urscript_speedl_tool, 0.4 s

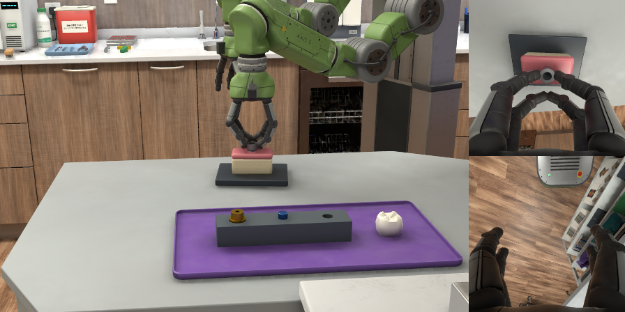R 0 341 1619, 0 100 0, 46 0 -89, 126, tips 18 -74 147, 18 74 147, -18 74 147, -18 -74 147. L 34 368 1240, 0 100 0, -100 0 6, 16, tips 18 16 147, 18 -16 147, -18 -5 143, -18 7 143. Base. Camera 449, 0 31 95, 100 1 0

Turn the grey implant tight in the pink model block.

speedl(in_tool([0.000, 0.000, 0.000, 0.00, 0.00, 0.00]), a=5) # right
rq_move(0) # right
set_thumb([0.000, 0.000, 0.000]) # right
set_index([0.000, 0.000, 0.000]) # right
set_middle([0.000, 0.000, 0.000]) # right
set_ring([0.000, 0.000, 0.000]) # right
speedl(in_tool([-0.001, -0.001, -0.001, 0.00, 0.00, -0.02]), a=5) # left
rq_move(247) # left
set_thumb([0.000, 0.039, 0.015]) # left
set_index([0.000, -0.058, 0.023]) # left
set_middle([0.000, -0.026, 0.011]) # left
set_ring([0.000, 0.025, 0.010]) # left
set_base([0.000, 0.000, 0.000])
